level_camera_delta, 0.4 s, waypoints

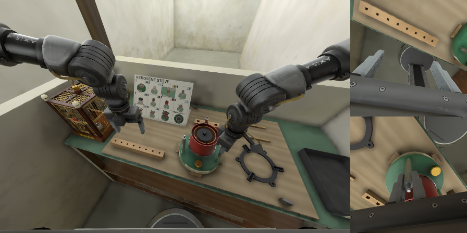R 208 455 254, 0 100 0, -72 0 -69, 15. L -190 392 308, 0 100 0, 100 0 -8, 97. Base. Head 0 45. Camera 652, 0 71 70, 100 0 0

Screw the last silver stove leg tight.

R499500500500528500515 L500500500 B500500500
